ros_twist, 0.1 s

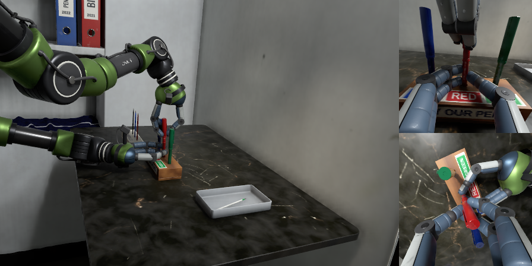R 568 205 876, -8 -2 -100, -98 21 7, 0, tips 0 -9 143, 12 11 147, -12 -3 142. L 560 197 814, 100 9 0, 9 -100 -1, 3, tips 0 9 144, 12 -11 146, -12 -11 146. Base. Camera 347 -709 1161, 33 90 -29, 94 -31 9

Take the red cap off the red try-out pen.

right_twist: {linear: {x: 0.000, y: 0.000, z: 0.000}, angular: {x: 0.00, y: 0.00, z: 0.00}}
right_gripper: {position: 0.000}
right_thumb: {thumb_x: 0.000, thumb_y: 0.000, thumb_z: 0.000}
right_index: {index_x: 0.000, index_y: 0.000, index_z: 0.000}
right_middle: {middle_x: 0.000, middle_y: 0.000, middle_z: 0.000}
left_twist: {linear: {x: 0.000, y: 0.000, z: 0.000}, angular: {x: 0.00, y: 0.00, z: 0.00}}
left_gripper: {position: 0.000}
left_thumb: {thumb_x: 0.000, thumb_y: 0.000, thumb_z: 0.000}
left_index: {index_x: 0.000, index_y: 0.000, index_z: 0.000}
left_middle: {middle_x: 0.000, middle_y: 0.000, middle_z: 0.000}
cmd_vel: {linear: {x: 0.000, y: 0.000}, angular: {z: 0.00}}
